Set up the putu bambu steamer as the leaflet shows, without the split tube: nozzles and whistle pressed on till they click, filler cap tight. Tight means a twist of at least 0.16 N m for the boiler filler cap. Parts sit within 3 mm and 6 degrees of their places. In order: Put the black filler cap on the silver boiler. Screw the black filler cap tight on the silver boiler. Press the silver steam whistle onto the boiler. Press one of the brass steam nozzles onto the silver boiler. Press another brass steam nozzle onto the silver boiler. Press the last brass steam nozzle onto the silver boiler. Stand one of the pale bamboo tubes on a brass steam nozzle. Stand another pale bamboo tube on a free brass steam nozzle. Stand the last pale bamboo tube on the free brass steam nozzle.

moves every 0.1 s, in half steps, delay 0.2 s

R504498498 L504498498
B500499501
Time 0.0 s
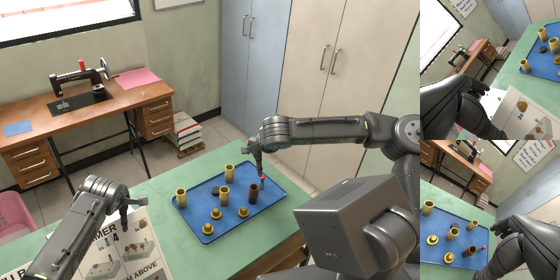C538 R535653419500600500482500598080t513490603i518589604m503589605r489590602l476588586e616609388 L446659379500600500519500402081t513510603i518411604m503410605r489410602l476412586e441616281

B500495504
B500490508
B501485512
B501481516
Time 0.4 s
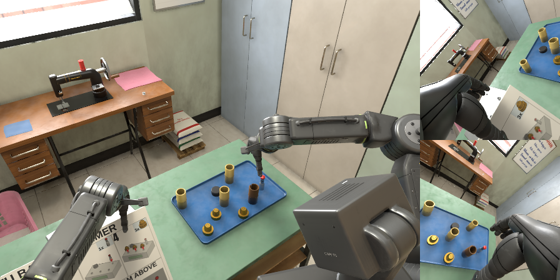C538 R535652419500600500481500598080t513490603i518589604m503589605r489590602l476588586e616609388 L446659378501600500519500402081t513510603i518411604m503410605r489410602l476412586e442616281

B501476520
B501471524
B502466528
B503462532
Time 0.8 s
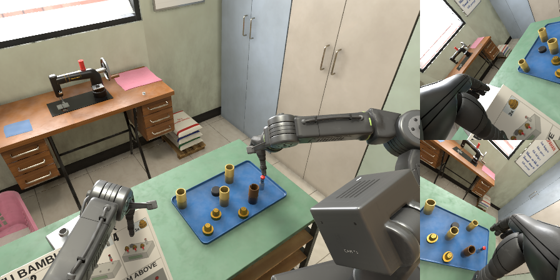C538 R537652420500600500476500597080t513490603i518589604m503589605r489590602l476588586e620609392 L451659375500600500524500403081t513510603i518411604m503410605r489410602l476412586e450616278

B503457535
L503498500 B503453538
R503500500 B503449542
B504446545
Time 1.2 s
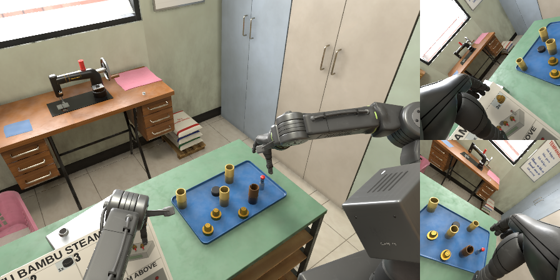C538 R541652421500600500467500594080t513490603i518589604m503589605r489590602l476588586e626609401 L460659369500600500533500406081t513510603i518411604m503410605r489410602l476412586e466616272

B504442548
B505439550
B505435553
B506432556
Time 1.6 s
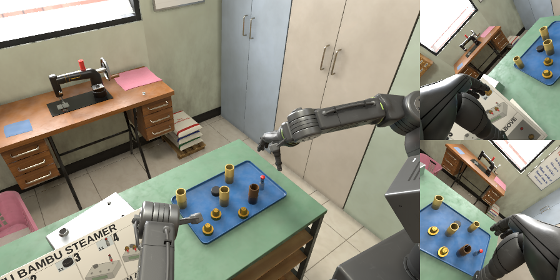C538 R547652424500600500455500589080t513490603i518589604m503589605r489590602l476588586e633609414 L473659361501600500545500411081t513510603i518411604m503410605r489410602l476412586e491616266

B506430558
B506428559
B506426561
B506424563
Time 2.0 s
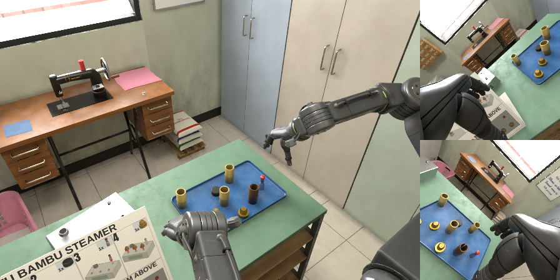C538 R554652428500600500442500581080t513490603i518589604m503589605r489590602l476588586e639609432 L490659354500600500559500419081t513510603i518411604m503410605r489410602l476412586e523616264

B507423564
B507422565
B507421565
B507421566
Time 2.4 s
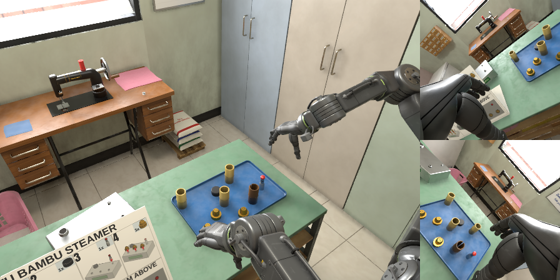C538 R560652434500600500428500569080t513490603i518589604m503589605r489590602l476588586e644609453 L511659350500600500572500431081t513510603i518411604m503410605r489410602l476412586e559616267

B508420566
B508420566
B507421565
B507422564
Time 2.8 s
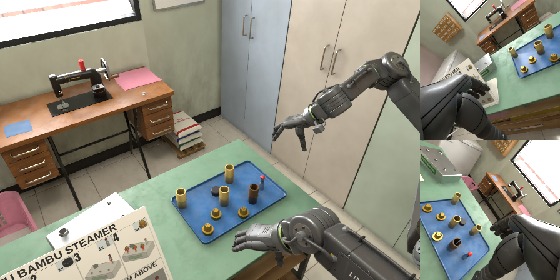C538 R565652440500600500418500557080t513490603i518589604m503589605r489590602l476588586e644609475 L530659349500600500583500444081t513510603i518411604m503410605r489410602l476412586e595616277

B507423564
B507424563
B506426561
B506428559
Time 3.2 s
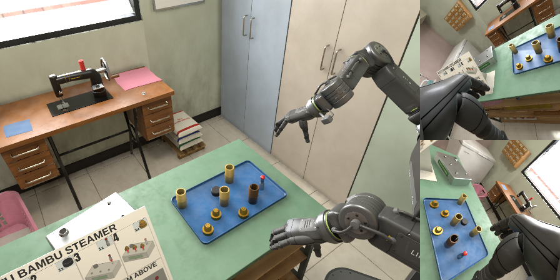C538 R569652449500600500408500538080t513490603i518589604m503589605r489590602l476588586e640609497 L554659353500600500593500462081t513510603i518411604m503410605r489410602l476412586e629616293

B506431558
B506433556
B505436553
B504438550
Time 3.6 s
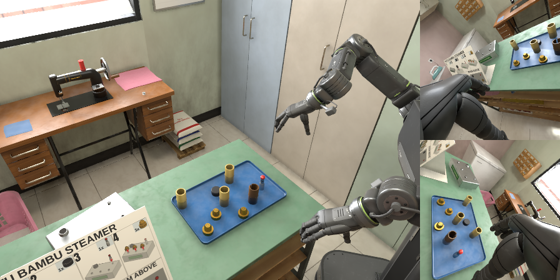C538 R571652457500600500402500522080t513490603i518589604m503589605r489590602l476588586e633609517 L572659360500600500598500478081t513510603i518411604m503410605r489410602l476412586e657616314

B504442548
B504446545
B504450542
B503453538
